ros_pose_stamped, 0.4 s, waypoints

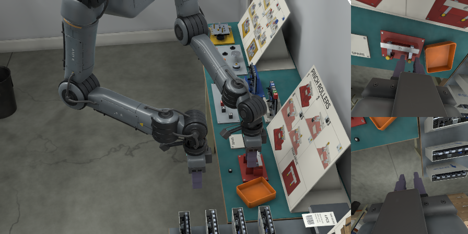R 312 -223 133, 0 0 -100, 49 -87 0, 25. L 402 -2 65, 0 1 -100, 48 -87 0, 26. Base. Camera 842 -1290 1271, -39 70 -60, 89 45 -6
right_pose: {position: {x: 0.3118, y: -0.2229, z: 0.1335}, orientation: {x: -0.968, y: -0.251, z: -0.001, w: 0.001}}
right_gripper: {position: 0.0246}
left_pose: {position: {x: 0.4019, y: -0.0019, z: 0.0650}, orientation: {x: -0.968, y: -0.250, z: -0.003, w: 0.002}}
left_gripper: {position: 0.0256}
base: {forward: 0.0000, left: 0.0000, turn_left: 0.000}

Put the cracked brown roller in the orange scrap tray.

right_pose: {position: {x: 0.3120, y: -0.2227, z: 0.1336}, orientation: {x: -0.968, y: -0.251, z: -0.001, w: 0.001}}
left_pose: {position: {x: 0.4019, y: -0.0019, z: 0.0652}, orientation: {x: -0.968, y: -0.250, z: -0.003, w: 0.002}}
left_gripper: {position: 0.0000}
base: {forward: -0.0001, left: 0.0001, turn_left: 0.000}
